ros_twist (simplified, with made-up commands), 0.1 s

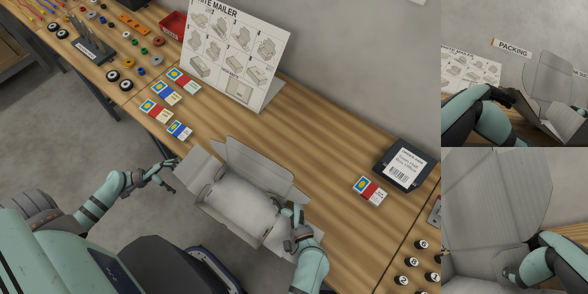R 483 -44 885, -7 94 -34, 94 17 29, 3, tips 13 32 103, 18 49 104, 3 46 103. L 317 223 889, 37 -89 -28, -86 -21 -47, 75, tips 13 5 105, 17 -83 106, 4 -83 106. Base. Camera 238 -137 1678, 29 38 -88, 69 -72 -8

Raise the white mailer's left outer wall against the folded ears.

right_twist: {linear: {x: 0.000, y: 0.000, z: 0.000}, angular: {x: 0.00, y: 0.00, z: 0.00}}
right_gripper: {position: 0.000}
right_thumb: {thumb_x: 0.000, thumb_y: 0.000, thumb_z: 0.000}
right_index: {index_x: 0.000, index_y: 0.000, index_z: 0.000}
right_middle: {middle_x: 0.000, middle_y: 0.000, middle_z: 0.000}
left_twist: {linear: {x: -0.029, y: -0.108, z: 0.106}, angular: {x: 0.20, y: -0.05, z: -0.11}}
left_gripper: {position: 0.075}
left_thumb: {thumb_x: 0.000, thumb_y: 0.000, thumb_z: 0.000}
left_index: {index_x: 0.000, index_y: 0.000, index_z: 0.000}
left_middle: {middle_x: 0.000, middle_y: 0.000, middle_z: 0.000}
cmd_vel: {linear: {x: 0.000, y: 0.000}, angular: {z: 0.00}}
